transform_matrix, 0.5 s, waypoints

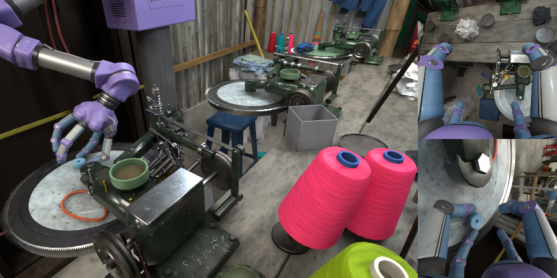R 198 -572 830, -24 -66 -71, -84 -23 50, 76, tips 0 -48 179, 48 0 178, 0 48 179, -48 0 179. L 474 416 1282, 54 20 -82, 62 -75 23, 195, tips 0 110 179, 110 0 179, 0 -110 179, -110 0 179. Camera 895 -852 1260, -50 70 -52, 82 57 -3
right matrix: 0.494 -0.836 -0.240 0.198 -0.711 -0.230 -0.664 -0.572 0.500 0.499 -0.708 0.830; gripper: 0.076; thumb: 0.000 -0.048 0.179; index: 0.048 0.000 0.178; middle: 0.000 0.048 0.179; ring: -0.048 0.000 0.179
left matrix: 0.569 0.621 0.539 0.474 0.631 -0.750 0.197 0.416 0.526 0.228 -0.819 1.282; gripper: 0.195; thumb: 0.000 0.110 0.179; index: 0.110 0.000 0.179; middle: 0.000 -0.110 0.179; ring: -0.110 0.000 0.179

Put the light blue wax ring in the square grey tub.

right matrix: 0.494 -0.836 -0.240 0.198 -0.711 -0.230 -0.664 -0.573 0.500 0.499 -0.708 0.826; gripper: 0.050; thumb: 0.000 -0.035 0.178; index: 0.034 0.000 0.177; middle: 0.000 0.032 0.177; ring: -0.033 -0.001 0.177
